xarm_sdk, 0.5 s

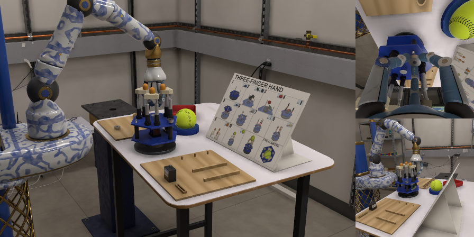R 503 -8 165, -1 -14 -99, 83 -55 7, 22, tips 0 -19 146, 17 9 145, -17 10 146. Base. Camera -172 -1566 650, 42 85 -31, 89 -45 -1
arm.set_servo_cartesian([502.6, -8.4, 164.6, 176.1, 7.2, 56.0])
arm.set_gripper_position(133)
arm.move_thumb(0.0, -18.8, 145.8)
arm.move_index(16.5, 9.3, 145.3)
arm.move_middle(-17.1, 9.6, 145.8)
base.move(0.0, 0.0, 0.0)

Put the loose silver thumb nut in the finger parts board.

arm.set_servo_cartesian([519.5, 52.8, 164.6, 176.3, 6.8, 46.6])
arm.set_gripper_position(43)
arm.move_thumb(0.0, -9.8, 141.8)
arm.move_index(8.5, 3.3, 141.3)
arm.move_middle(-6.1, 3.2, 140.3)
base.move(0.1, 0.0, 0.0)
